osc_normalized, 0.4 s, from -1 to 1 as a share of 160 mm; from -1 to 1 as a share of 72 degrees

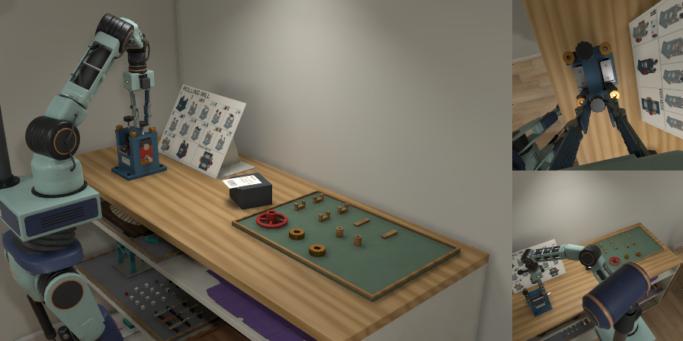R 492 360 214, 0 0 -100, 100 5 0, 32. Base. Camera -519 -1542 830, 59 72 -36, 77 -63 -1

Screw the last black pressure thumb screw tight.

[-0.002, -0.004, -0.007, -0.001, -0.001, -0.666, 0.61, 0.000, 0.000, 0.000]
